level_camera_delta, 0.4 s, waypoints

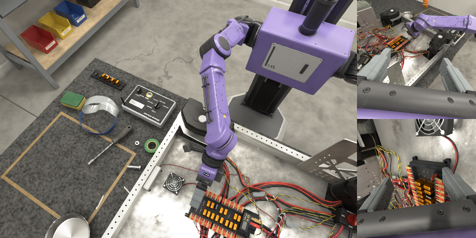R 52 731 112, -29 73 -62, 30 69 66, 94. L 484 437 289, -89 41 -21, -16 15 98, 94. Camera 845, -2 88 47, 100 2 0

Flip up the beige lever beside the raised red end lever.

R502489499499499501500 L500500501500500500500
